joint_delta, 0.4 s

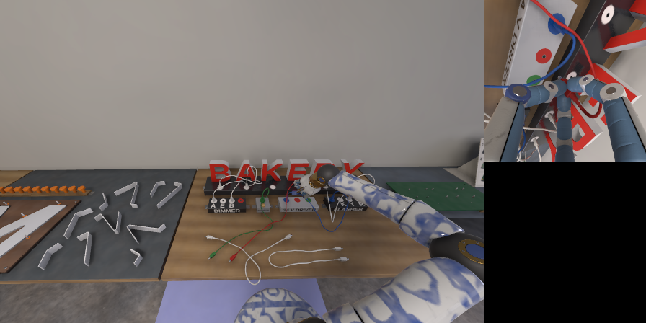R joints 77 64 88 107 -83 51 39, 602 -159 136, 55 3 -83, 83 -7 55, 5, tips 0 -7 143, 10 5 145, -11 5 144. Torso joints 521. Base. Camera 28 149 715, 82 -2 -58, -2 -100 0

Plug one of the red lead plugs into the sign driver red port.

R492534432532369429555495t500510495i482490489m518491489 T502 B500500500
